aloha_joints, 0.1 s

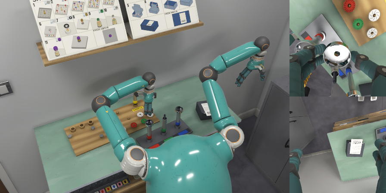R joints 133 23 79 88 61 115 -4, 341 -490 405, 0 0 -100, 0 100 0, 126, tips 0 -75 146, 12 74 147, -12 74 147. L joints 115 47 -76 95 -75 92 50, 468 49 207, 0 0 -100, 92 -40 0, 41, tips 0 30 145, 12 -29 146, -12 -29 147. Torso joints 451. Base. Camera -671 374 1376, 72 -19 -67, -26 -96 -1
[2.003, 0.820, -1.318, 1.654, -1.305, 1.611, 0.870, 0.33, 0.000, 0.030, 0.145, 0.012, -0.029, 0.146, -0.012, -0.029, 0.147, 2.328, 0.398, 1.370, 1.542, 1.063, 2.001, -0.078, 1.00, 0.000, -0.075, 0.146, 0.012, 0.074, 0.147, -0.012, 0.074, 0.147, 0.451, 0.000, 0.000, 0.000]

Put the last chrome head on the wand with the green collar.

[2.057, 0.704, -1.303, 1.622, -1.278, 1.620, 0.970, 0.21, 0.000, 0.018, 0.142, 0.012, -0.021, 0.145, -0.012, -0.020, 0.145, 2.328, 0.398, 1.371, 1.542, 1.063, 2.002, -0.078, 1.00, 0.000, -0.075, 0.146, 0.012, 0.074, 0.147, -0.012, 0.074, 0.147, 0.451, 0.000, 0.000, 0.000]
